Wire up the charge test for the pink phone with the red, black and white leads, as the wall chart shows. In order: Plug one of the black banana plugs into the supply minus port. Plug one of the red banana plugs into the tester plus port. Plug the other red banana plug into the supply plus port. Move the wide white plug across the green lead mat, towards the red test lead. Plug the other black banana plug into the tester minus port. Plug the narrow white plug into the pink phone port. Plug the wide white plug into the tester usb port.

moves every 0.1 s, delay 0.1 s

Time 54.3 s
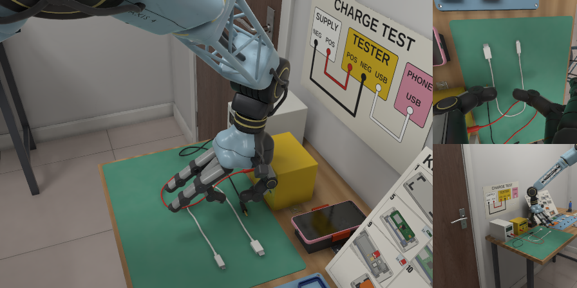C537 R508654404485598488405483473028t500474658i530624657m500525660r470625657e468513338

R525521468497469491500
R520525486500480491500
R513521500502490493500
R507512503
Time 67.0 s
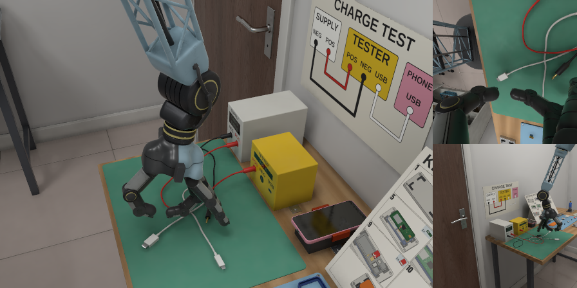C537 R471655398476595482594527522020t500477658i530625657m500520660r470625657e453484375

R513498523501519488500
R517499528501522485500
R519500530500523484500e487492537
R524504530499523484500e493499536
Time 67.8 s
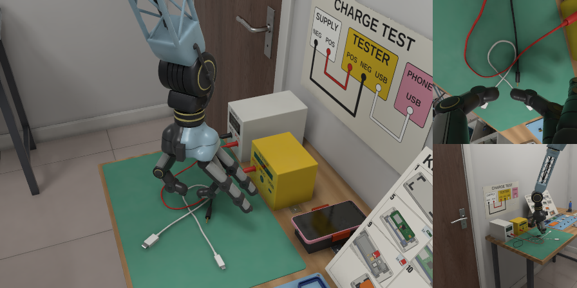C537 R488659417501599486595495470020t500477658i530625657m500520660r470625657e451485396

R515509505498504496500e504510517
R505503501
hold
hold
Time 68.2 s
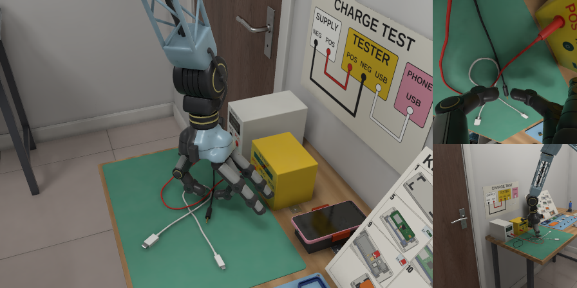C537 R495664420506598484592488462020t500477658i530625657m500520660r470625657e453490403

R502507499500498499500
R503515499
R502519499500497500500
R502516499
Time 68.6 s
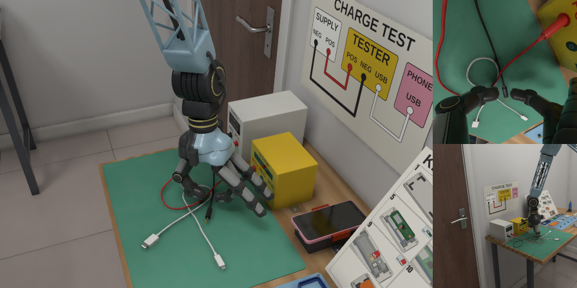C537 R496668419507598484592488464020t500477658i530625657m500520660r470625657e455493405

R501512499
R500509499
R500506499
R501505499t500499502
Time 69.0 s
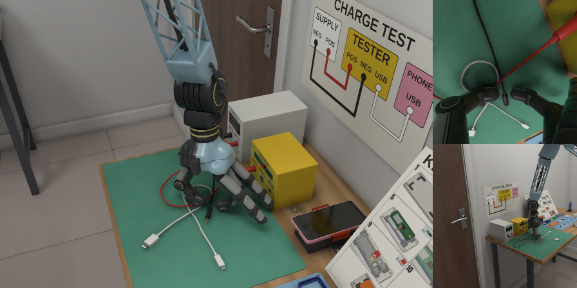C537 R496671419507598484593488465019t500478656i530625657m500520660r470625657e457495406

Rt500498503
R501504499500500499500t500498504
hold
Rt500497505
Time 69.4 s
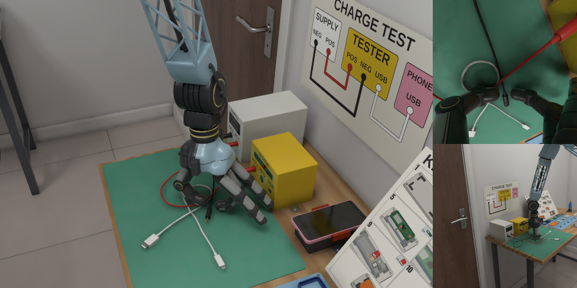C537 R496671419507599485593488465018t500478655i530625657m500520660r470625657e457495406

hold
Rt500501503m500496500
Rt500503502m500495500
Rt500498502m500495500
R502505499m500495500
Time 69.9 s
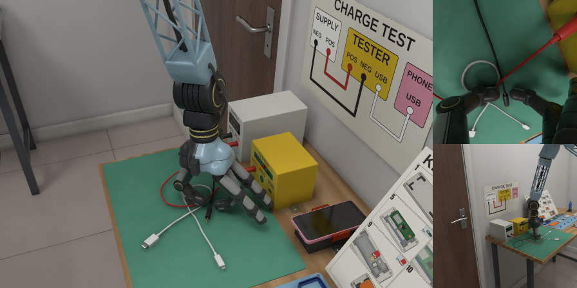C537 R496671419507599485593488465015t500479656i530625657m500518660r470625657e457495406

Rt500497502m500495500
Rm500495500
Rm500495500
Rm500495500
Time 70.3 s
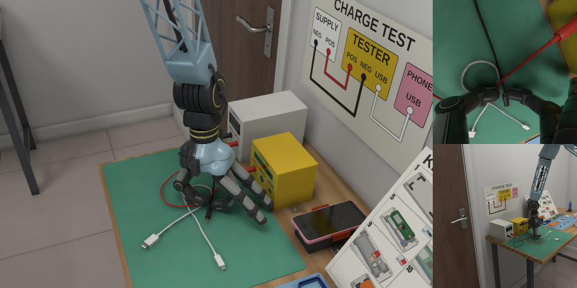C537 R496671419507599485593488465010t500479655i530625657m500512660r470625657e457495406

Rm500495500
Rm500495500
Rt500500502m500499499
Rt500502502i500498502m500497498r500498502
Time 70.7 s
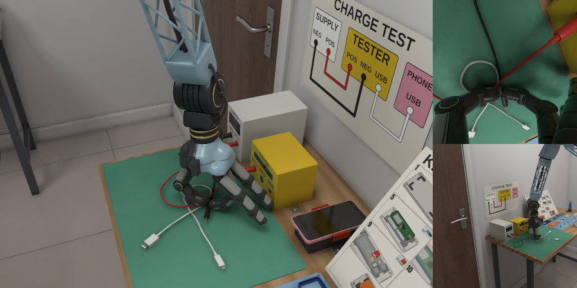C537 R496671419507599485593488465004t500479655i530625657m500506660r470625657e457495406

Rt500503501i500493506m500496497r500494505
Rt500504501i500493506m500495497r500493506
Ri500492506m500495498r500492506
Rt500504501i500492506m500496498r500492506
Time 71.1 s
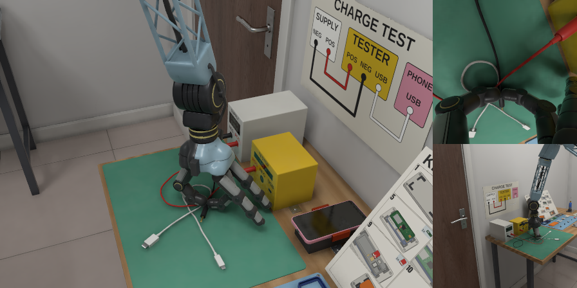C537 R496672419507599485593488465000t500480655i530619662m500503658r470619662e457495406

R503502499t500505500i500492506m500495497r500492506
R503499499i500492505m500494497r500492505
R503494499t500506499i500492505m500493496r500492505
R502489499t500507499i500492505r500492505
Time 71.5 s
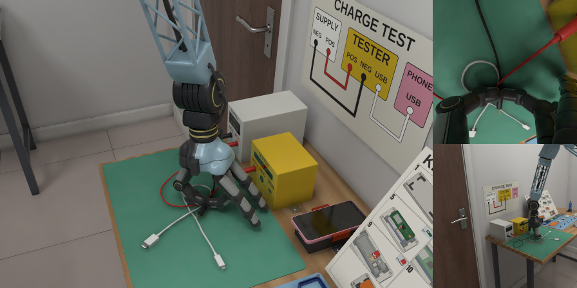C537 R496671419507599485593488465000t500481656i530610668m500501658r470611668e457495406

R500484500i500492505m500492496r500492505
R499481500t500507498i500493504r500492505
R500484500i500496502m500491495r500493503
hold
